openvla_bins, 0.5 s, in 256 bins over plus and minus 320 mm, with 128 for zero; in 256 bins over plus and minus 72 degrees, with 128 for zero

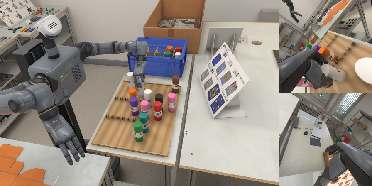R -248 195 848, 8 77 64, 63 46 -63, 96, tips 17 -13 122, 29 106 123, 6 107 125, -18 107 121. L 8 -68 1465, 24 78 57, 34 -62 71, 47, tips 17 -15 124, 26 -78 125, 6 -79 125, -13 -40 66. Camera 1895, -8 -77 -63

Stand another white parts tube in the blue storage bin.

128 128 128 128 128 128 255 128 128 128 128 128 128 128 128 128 128 128 128 128 128 128 128 128 128 67 128 127 128 128 129 128 128 130 128 128 128 128
